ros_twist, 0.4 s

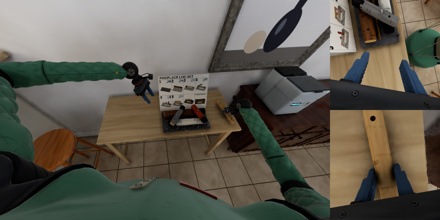R 807 -410 814, 41 18 -89, 39 -92 0, 32. L 631 185 1064, -6 -46 -88, -99 14 -1, 57. Base. Head 9 52. Camera 138 12 1604, 60 10 -79, 16 -99 0

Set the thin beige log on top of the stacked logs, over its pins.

right_twist: {linear: {x: -0.028, y: 0.078, z: 0.177}, angular: {x: 0.00, y: -0.01, z: -0.30}}
right_gripper: {position: 0.000}
left_twist: {linear: {x: 0.000, y: -0.001, z: 0.000}, angular: {x: 0.00, y: 0.00, z: 0.00}}
left_gripper: {position: 0.057}
cmd_vel: {linear: {x: 0.000, y: 0.000}, angular: {z: 0.000}}
head: {pan: 0.00, tilt: 0.00}
